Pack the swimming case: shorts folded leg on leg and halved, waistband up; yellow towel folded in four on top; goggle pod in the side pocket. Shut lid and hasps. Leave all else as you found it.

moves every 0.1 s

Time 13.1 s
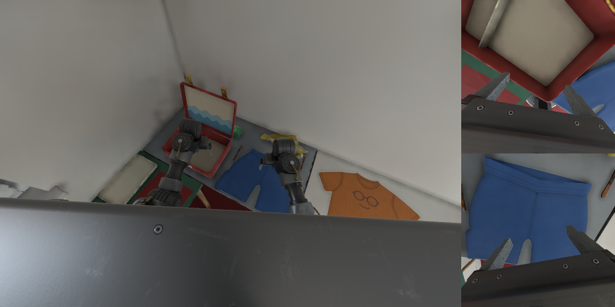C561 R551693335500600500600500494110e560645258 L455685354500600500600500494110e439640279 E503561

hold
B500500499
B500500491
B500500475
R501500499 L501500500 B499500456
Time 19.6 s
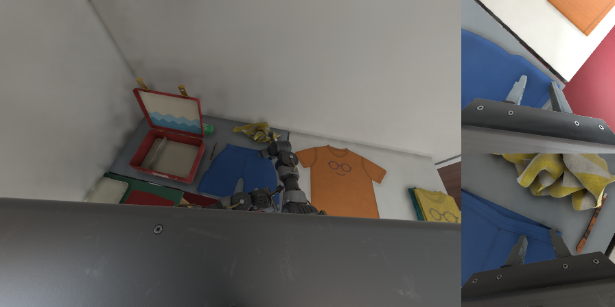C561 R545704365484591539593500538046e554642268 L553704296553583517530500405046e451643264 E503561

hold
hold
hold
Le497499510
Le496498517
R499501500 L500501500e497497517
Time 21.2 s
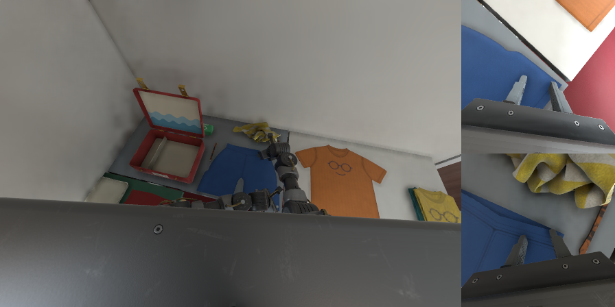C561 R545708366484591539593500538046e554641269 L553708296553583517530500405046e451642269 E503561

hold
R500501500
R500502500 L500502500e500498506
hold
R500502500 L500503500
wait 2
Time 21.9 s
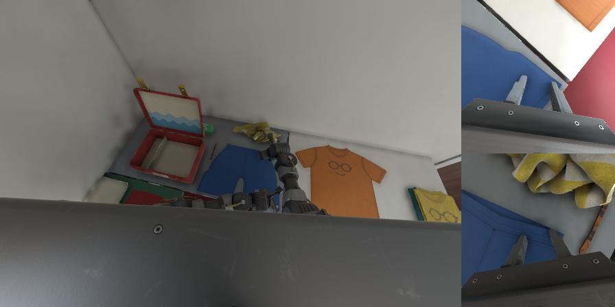C561 R545709366484591539593500538046e555641269 L553709296553583517530500405046e451641271 E503561

R498502499500500500490 L499503503500500500490
R495502498500500500490 L498503505500500500490
R495502498500500500490 L498503505500500500490
L499503503500500501490
hold
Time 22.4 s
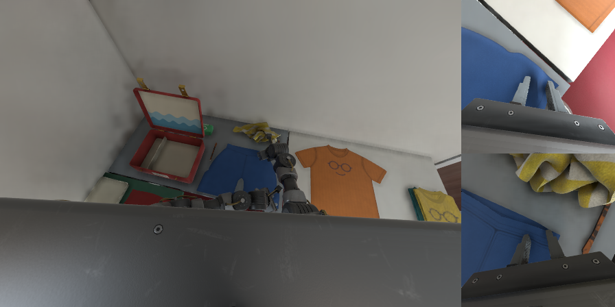C561 R544709365484590540593499538031e554642268 L553709297554583517530500405032e451641271 E503561

L499503501500500501497
hold
hold
hold
R497502498499500500490 L498503503499500500490
R495502498499500500490 L498503505499500500490
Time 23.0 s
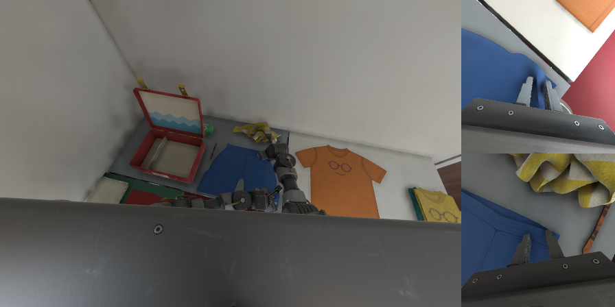C561 R544709365484591540593499538027e554642268 L553709298554583517530500405020e451641272 E503561

R495502498499500501490 L498503505500500501496
hold
hold
hold
hold
hold
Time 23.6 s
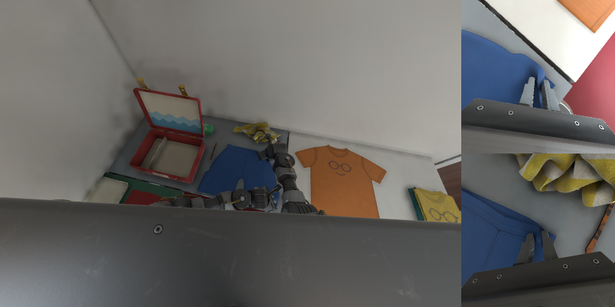C561 R542709365484591539593500538017e554642268 L553709298554583517530500404016e451641272 E503561

R498502498500500500491 L498503504500499500492
R496502498500500500491 L497503506500499500492
R496503498500499500495 L497503505500500501492
L498503503500500501495
hold
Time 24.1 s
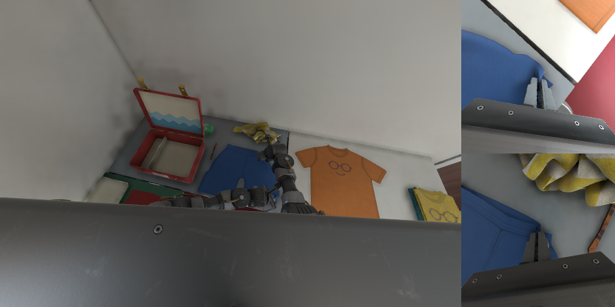C561 R541709365484590540592500538003e553642267 L552709300554583517530500405007e451641273 E503561

hold
hold
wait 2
Le500499506
Le499496515
Le499493522
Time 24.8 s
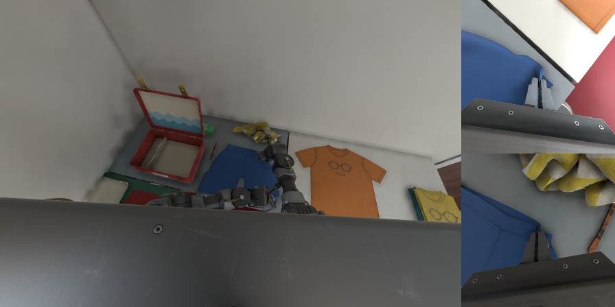C561 R541709365484590540592500538003e553642267 L552708300554583517530500405004e450640275 E503561

Le500491524
Le501492521
R500502500e514501502
Re527500504
Re534499507
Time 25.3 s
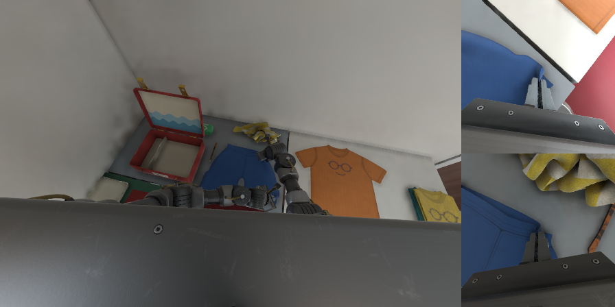C561 R541709365484590539592500538003e558642268 L552708300554583517530500405004e450638283 E503561

Re533496509
Re533495511
Re532493513
Re531491515
R500502499e528489516 L499502500
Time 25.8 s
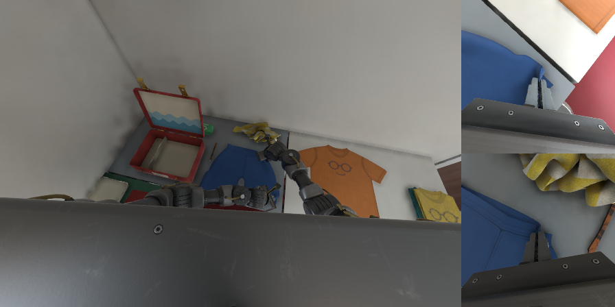C561 R541709365484590540592500538003e574639273 L552708300554583517530500405004e450638283 E503561

R500500499499501500500e518492511 L498498500499499501500
R499497499 L497493501498497500500
R498494499499501500500 L497488501498496500500
R497492500499501501500 L496486500498496500500
R497491500499501501500 L495485500498495500500
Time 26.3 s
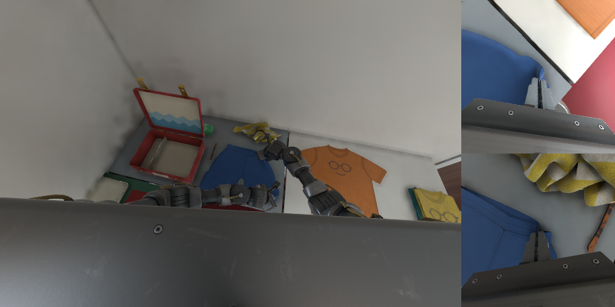C561 R540706364484591538593501537003e578638275 L550704300552583518535498406004e448638282 E503561

R497491500499501500500 L494484501497495500500
R496491500499502500500 L493483502497494500500
R495491500499503501500 L491483502497493500500
R494491500498504501500 L488483502497491500500
R494491501498505502500 L486482503498490501500
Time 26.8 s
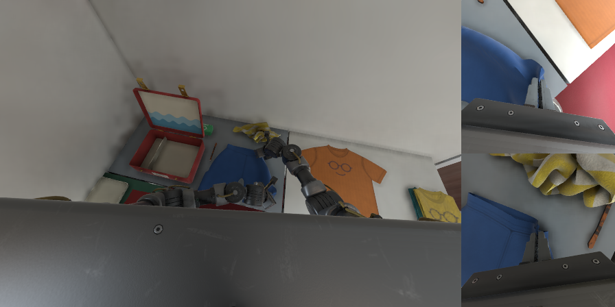C561 R538702364485592537595503532003e576638275 L546695301550584520546493412004e443640280 E503561

R493491501498506502500 L484481504498489501500
R492491501498507502500 L481480505497488501500e488504494
R490491501497507502500 L479481505497487501500
R489492502497508502500 L477482506497487501500
R488492502497508502500 L475484506497486501500
